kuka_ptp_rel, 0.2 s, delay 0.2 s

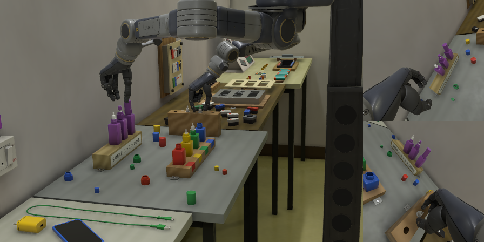R joints 78 70 -111 119 41 -51 36, 415 -210 107, 0 0 -100, 94 34 0, 13, tips 15 27 124, 15 67 126, 7 43 74, -10 40 66, -22 39 60. L joints 59 99 -97 95 94 -46 9, 543 219 241, 0 0 -100, -88 48 0, 39, tips 15 -20 125, 24 -74 125, 6 -74 125, -10 -40 66, -22 -39 60. Torso joints 600. Base. Camera -116 1641 576, 30 -92 -26, -95 -30 -4

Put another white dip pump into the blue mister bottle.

R: PTP_REL {A1 0.03, A2 -0.09, A3 -0.10, A4 -0.08, A5 -0.09, A6 0.08, A7 -0.03}
R: GRIP(6.7)
R: SET_thumb({thumb_x -0.2, thumb_y 5.1, thumb_z -0.1})
R: SET_index({index_x 1.2, index_y -6.9, index_z 0.1})
L: GRIP(38.5)
